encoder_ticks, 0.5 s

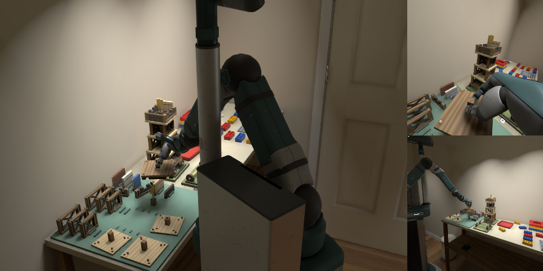R joints -89 31 112 -13 48, 36 624 190, -44 36 -82, 61 79 3, 2, tips 16 34 124, 16 59 126, 6 45 63. Torso joints 676. Base. Camera -584 -553 931, 51 74 -44, 81 -58 -3
1036,2404,3320,1896,2594,2,16,34,124,16,59,126,6,45,63,676,0,0,2048

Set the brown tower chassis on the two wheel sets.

1035,2404,3319,1897,2594,0,17,44,121,18,49,122,6,45,63,677,-77,4,1974
